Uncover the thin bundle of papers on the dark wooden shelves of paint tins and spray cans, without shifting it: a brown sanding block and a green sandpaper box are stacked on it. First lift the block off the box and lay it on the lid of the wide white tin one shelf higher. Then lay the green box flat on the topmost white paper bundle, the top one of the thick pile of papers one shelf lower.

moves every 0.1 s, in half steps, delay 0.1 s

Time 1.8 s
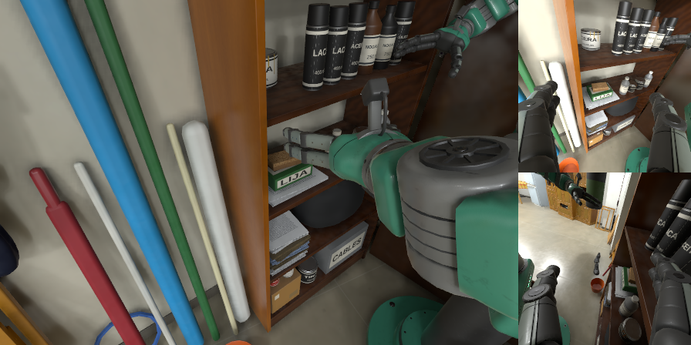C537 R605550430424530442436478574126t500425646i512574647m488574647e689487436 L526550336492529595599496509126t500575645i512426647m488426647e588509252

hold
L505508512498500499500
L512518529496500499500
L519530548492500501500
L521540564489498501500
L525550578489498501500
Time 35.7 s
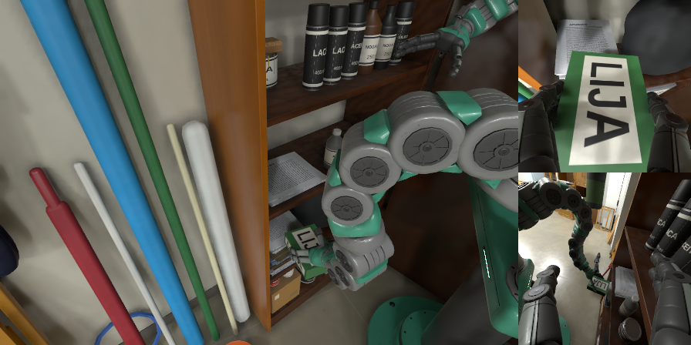C537 R605550430424530442436478574126t500425646i512574647m488574647e689487436 L534683385479564574595495532115t500569647i512438648m488434649e534577334

L487500518500496500500
L474502538500490500500e504500535
L465506555500486500500
L460508561500484500500
L460510561500484500500
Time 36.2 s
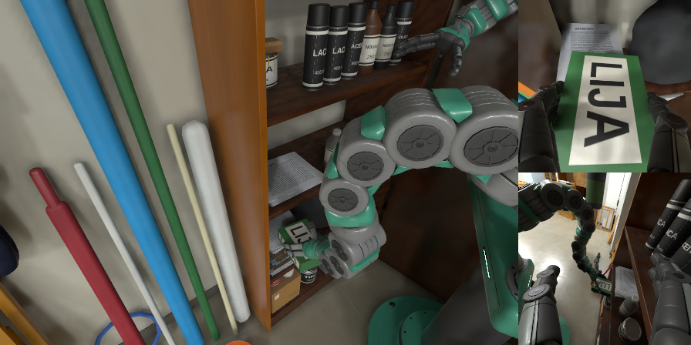C537 R605550430424530442436478574126t500425646i512574647m488574647e689487436 L528685393473564572592495539115t500569647i512438647m488434649e534577340

L462510555500486500500
L466512550500486500500
L469512550500488500500
L468506552500488503500
L466498550500490503500
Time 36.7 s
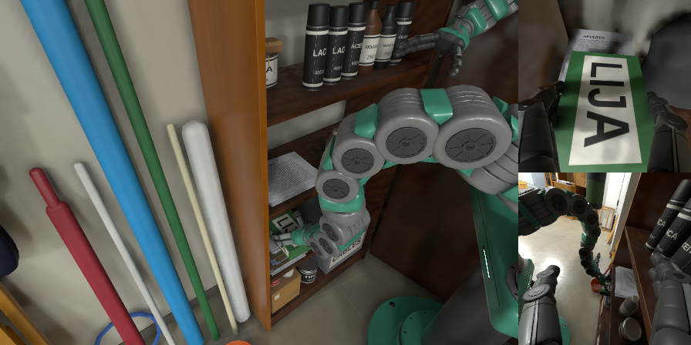C537 R605550430424530442436478574126t500425646i512574647m488574647e689487436 L519688407465564568587494549115t500569647i512438647m488434649e535580352

L466496548500492500500
L468496546500492500500t500479504i500518502m500514503
L471498541499492502500
L478498534499494502500
L487502523
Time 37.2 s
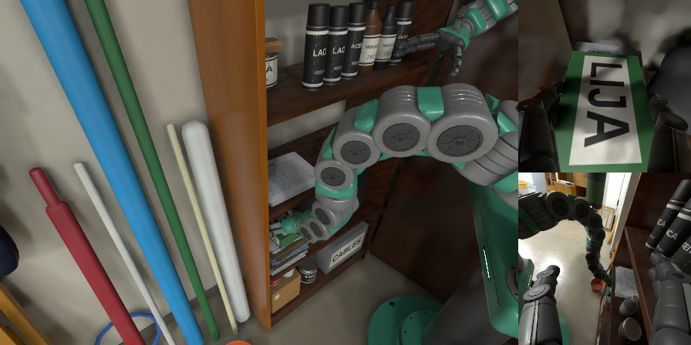C537 R605550430424530442436478574126t500425646i512574647m488574647e689487436 L510688419460564566583495555115t500569647i512438647m488436649e536581362

L492508512498498499500m500511503
L496506505
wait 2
L500502500
L500504500t500484504i500514502m500509502
Lt500495502i500505501m500503501
Lt500501500i500499500m500499500
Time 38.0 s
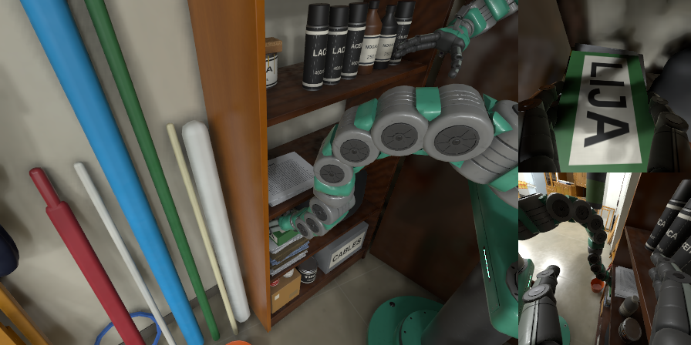C537 R605550430424530442436478574126t500425646i512574647m488574647e689487436 L509689422460564565582494556118t500571647i512437647m488434648e537582365

Lt500501500i500499500m500499500
Lt500501500i500498500m500499500
Li500498501m500499501
Lt500501500i500496500m500500501
Lt500500501i500498500
Lt500500501i500499500m500503502
hold
L500502500m500504502
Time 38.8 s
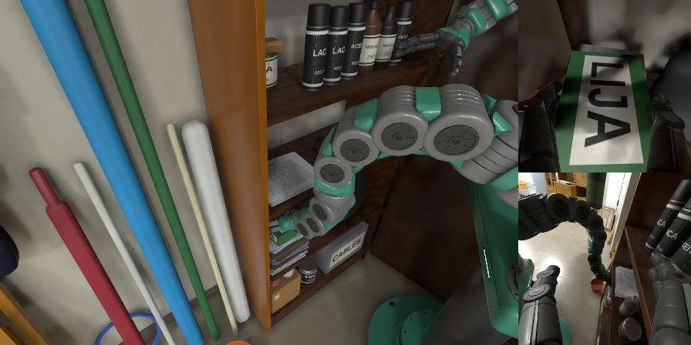C537 R605550430424530442436478573126t500425646i512574647m488574647e689487436 L509689422459564565582495557126t500576646i512432647m488429648e537582365

L503498497t500497502m500506502
L505496491
L517496475t500496502m500506502
L529500458
L540500445t500495502m500505501e502500467
L548498433502504501500e502500459
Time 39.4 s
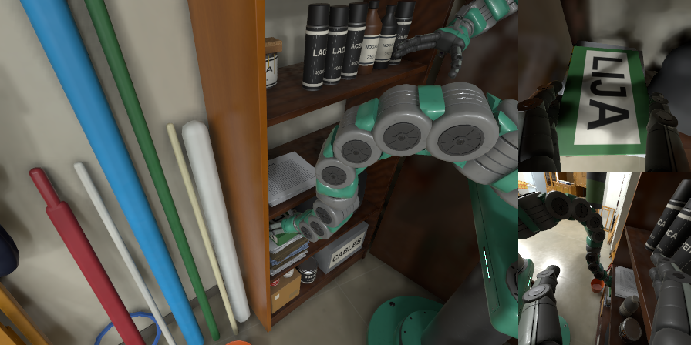C537 R605550430424530442436478573126t500425646i512574647m488574647e689487436 L513688416459564565582495557126t500575647i512432648m488432649e537581360

L550494424502512501500t500495501m500504501e495498442
L550488419500520500500e488492426
L550484416500528500500
L551480415500534500500m500501500
L550480416500536500500t500502499i500496500m500497499
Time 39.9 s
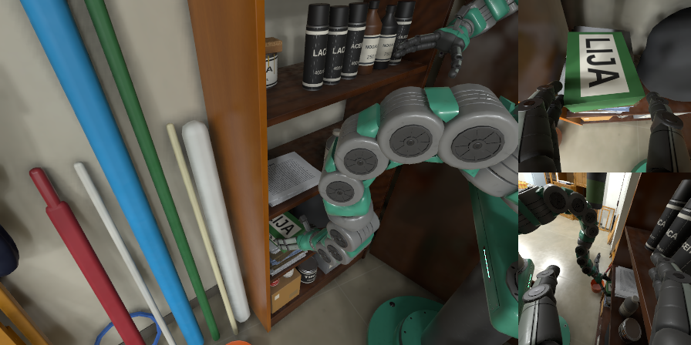C537 R605550430424530442436478573126t500425646i512574647m488574647e689487436 L526685395469564570590495543119t500570648i512432648m488436650e534578342

L546484421500534500500t500504499i500495500m500493498
L537488437501526498500t500504498i500495499m500492497
L527490457501518498500t500503499m500494498
L514494478500510500500m500496498
hold
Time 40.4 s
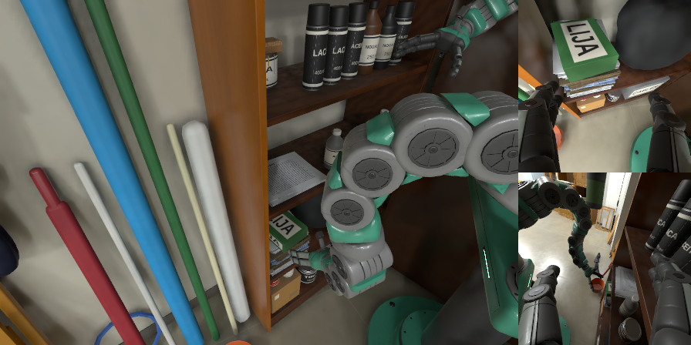C537 R605550430424530442436478574126t500425646i512574647m488574647e689487436 L536682380486564576597495522126t500574646i512427647m488428647e533575329

hold
hold
L511510515499502502500
L522520530499504502500e510522543
L532530542499504504500
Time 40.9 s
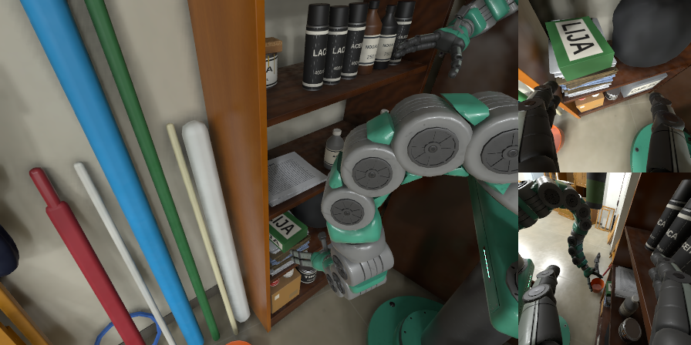C537 R605550430424530442436478574126t500425646i512574647m488574647e689487436 L539684382487564576598496520126t500575646i512426647m488426647e533577334

L537532546499504504500
L536534547499504504500
L530532545499504504500
L513522543
L497514540
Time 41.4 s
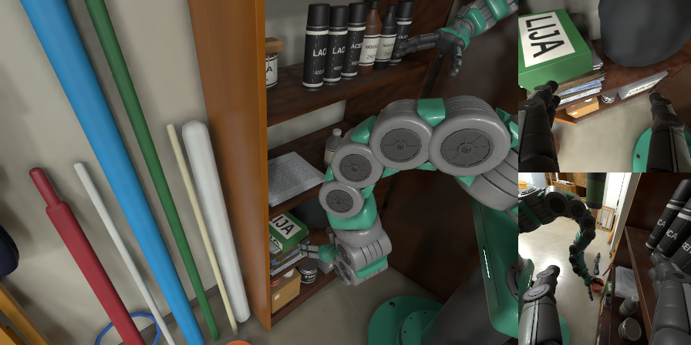C537 R605550430424530442436478574126t500425646i512574647m488574647e689487436 L546692394487564576599500516126t500575646i512426647m488426647e537586348

L485506535499498502500
L481502531500496500500
L481500528502496501500
L481500528502496501500
L482498529500494500500
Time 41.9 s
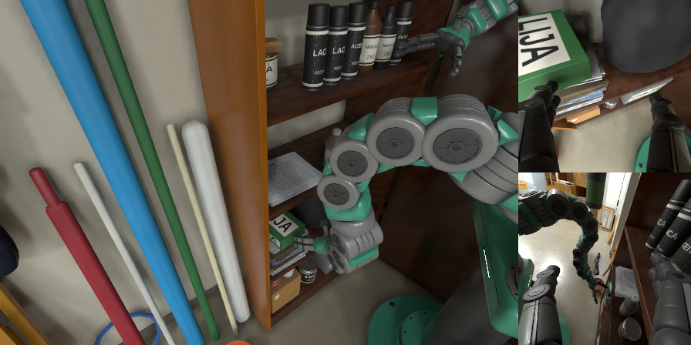C537 R605550430424530442436478574126t500425646i512574647m488574647e689487436 L542693402485564575598501519126t500575646i512427647m488426647e537586353

L482498529500494500500i500499500
L482500527500496500500
L486502522500496500500
L492500515
L498500506
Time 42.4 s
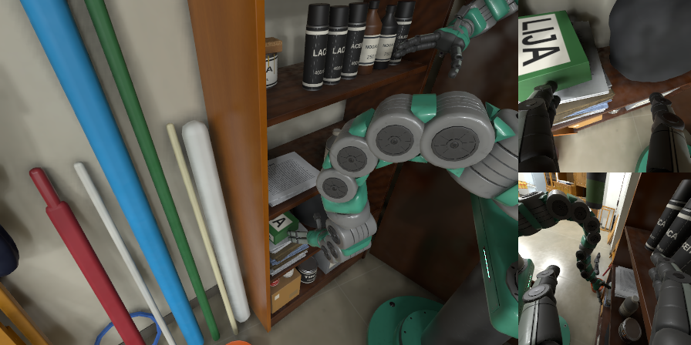C537 R605550430424530442436478574126t500425646i512574647m488574647e689487436 L538692409482564575597500523126t500575646i512425647m488426647e538586357

hold
hold
L509498487
L518494471
L524486455500502500500
L523478446500506500500e502480467
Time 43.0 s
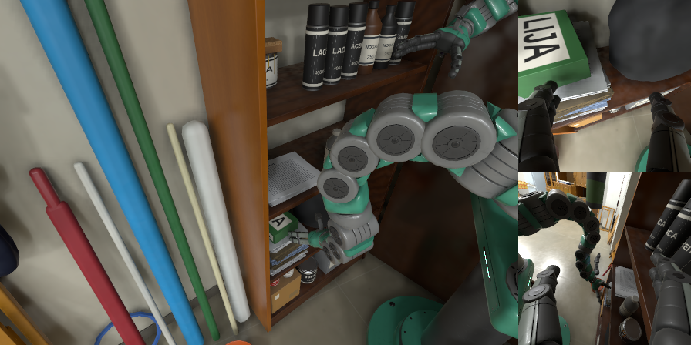C537 R605550430424530442436478573126t500425646i512574647m488574647e689487436 L540691405482564575597501523126t500575646i512425647m488426647e538585354

L512468444500510500500
L502464446500514500500
L499470456500512500500
L501480469500510500500
L502490486
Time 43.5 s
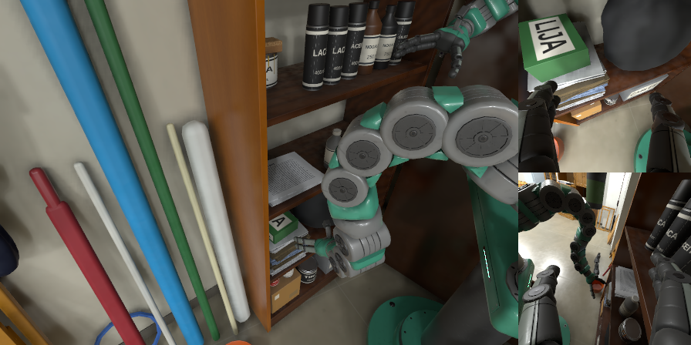C537 R605550430424530442436478573126t500425646i512574647m488574647e689487436 L542684392488564576599501515126t500575646i512425647m488426647e537578345

hold
hold
hold
hold
hold
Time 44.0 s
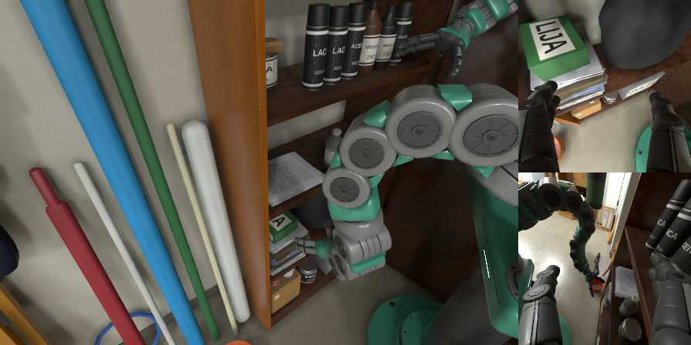C537 R605550430424530442436478574126t500425646i512574647m488574647e689487436 L543683390490564576599501513126t500575646i512425647m488426647e537577343

hold
hold
hold
hold
hold
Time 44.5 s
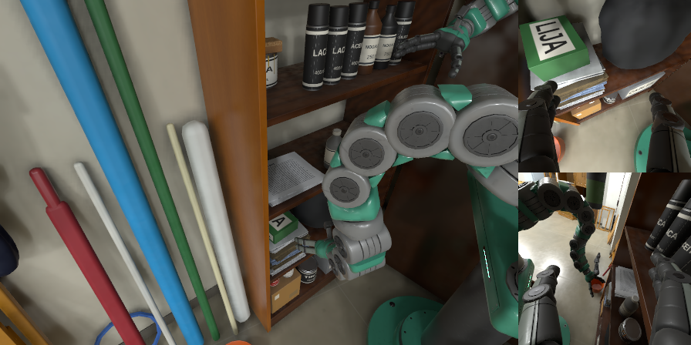C537 R605550430424530442436478574126t500425646i512574647m488574647e689487436 L543683391489564576599501513126t500575646i512425647m488426647e537577343

done
